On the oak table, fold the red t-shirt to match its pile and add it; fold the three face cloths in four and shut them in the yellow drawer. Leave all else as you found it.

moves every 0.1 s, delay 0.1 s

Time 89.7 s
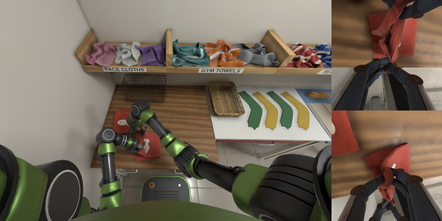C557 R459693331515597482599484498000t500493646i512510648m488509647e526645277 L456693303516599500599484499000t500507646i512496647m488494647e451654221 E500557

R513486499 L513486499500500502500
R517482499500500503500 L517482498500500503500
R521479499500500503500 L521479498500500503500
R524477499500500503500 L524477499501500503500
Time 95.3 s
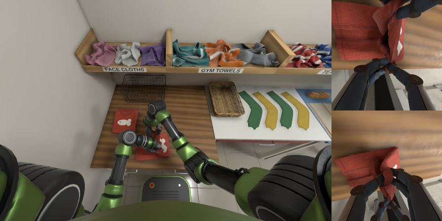C557 R483696332524595481597477503000t500493645i512510648m488509647e536650272 L483696304524597500597476503000t500507646i512496647m488494647e442653218 E500557

R475516497500500494500 L476516497500500494500
R476518497501500495500 L477518497500500494500
R477519497501500495500 L477519497500500495500
R478520497500500495500 L478520497500500495500
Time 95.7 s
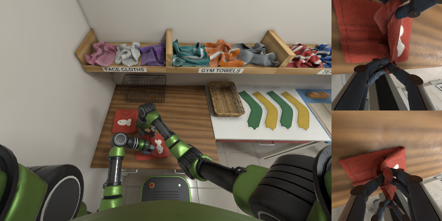C557 R474701331531593481595469503000t500493645i512510648m488509647e529647276 L475701303532595499595468503000t500507646i512496647m488494647e447653217 E500557

R479520498500500495500 L480520498500500496500
R480520498500500496500 L481522498500500496500
R481521497501500497500 L482522498500500497500
R484521497501500498500 L483521497
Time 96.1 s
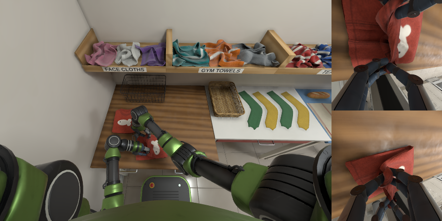C557 R466709330537591481593463503000t500493645i512510648m488509647e521643279 L467709303538593500593462503000t500507646i512496647m488495647e452653219 E500557

R486520498 L485520498500500499500
R489516498500500499500 L489516498500500499500
R493512499500500499500 L492513498500500499500
R496506499
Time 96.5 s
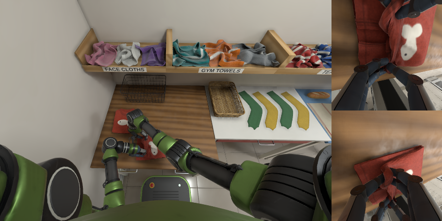C557 R461716330539590481592460503000t500493645i512510648m488509647e516639282 L462716302540592500591460503000t500507646i512496647m488495647e453654223 E500557

L499503499
R500500499
hold
hold
hold
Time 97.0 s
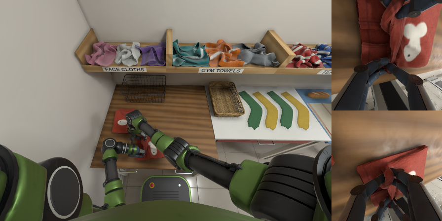C557 R460718330540590481592460503000t500493645i512510648m488509647e514637283 L460718302541591499591459503000t500507646i512496647m488495647e453654224 E500557

hold
hold
L501499499
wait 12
Rt500530481i500473486m500475487 Lt500469480i500523486m500525485
Rt500519488i500483491m500484492 Lt500480488i500513492m500515491
Rt500498497i500500497m500501497 Lt500500497i500495498m500497497
Rt500485500i500511499m500512499 Lt500514500i500484500m500486499
Rt500483501i500513500m500514500 Lt500517501i500483501m500484500
Rt500483501i500514500m500514501 Lt500518501i500484501m500484501
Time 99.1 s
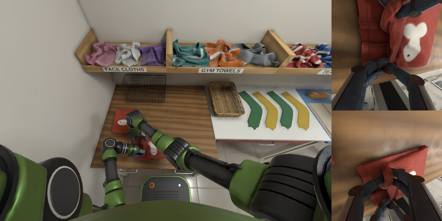C557 R460718330540590481592460503005t500490644i512512646m488511645e514637283 L460718302541591499591459503000t500509644i512492645m488491645e453654224 E500557

Rt500493501i500506501m500506501 Lt500507500i500493500m500493500
Rt500499500i500501500m500501500 Lt500501500i500498500m500499500
Lt500498500i500501500
hold
Lt500499500
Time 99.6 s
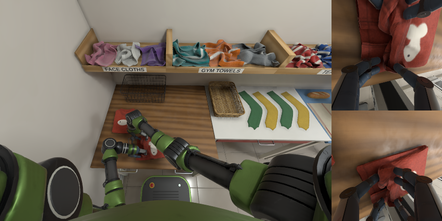C557 R460718330540590481592460503029t500476645i512522647m488522646e514637283 L460718302541591499591459503027t500523645i512479647m488479646e453654224 E500557

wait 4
L500498499
R500497500 L500497499
R499495500 L499496500
R497494500 L497494500
R495493499 L495493500
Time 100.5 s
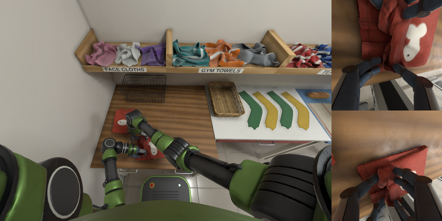C557 R460717330540590481592460503029t500476645i512522647m488522646e514637283 L460717302541591499591459503026t500522645i512479647m488479646e453654224 E500557

R494493499 L494492499
R496494499 L496494499
hold
hold
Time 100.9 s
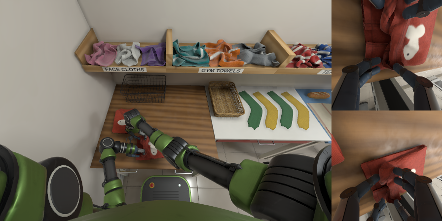C557 R457714330540590481592460502029t500476645i512522647m488522646e511635283 L457714302541591499591459503026t500522645i512479647m488479646e452653224 E500557

R501499499
hold
R501498499t500495500i500505500m500505500 L501498499t500505500i500495500m500494500
R502492500500499502500t500492500i500509500m500509500 L502493500500499502500t500510500i500490500m500490500
R504485501500498505500t500492500 L503486501500499505500
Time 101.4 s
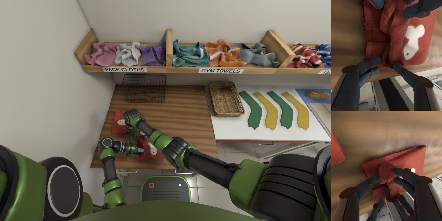C557 R457714330540590481592460503033t500474645i512524647m488524646e511635283 L457714302541591499591459503030t500524645i512477647m488477646e452653224 E500557

R506478502501496509500 L506477501499499508500
R509473503501495512500m500502500 L510473501499498510500
R512477503501493513500 L513476500500497512500
R515484504500490513500 L515484500501496512500
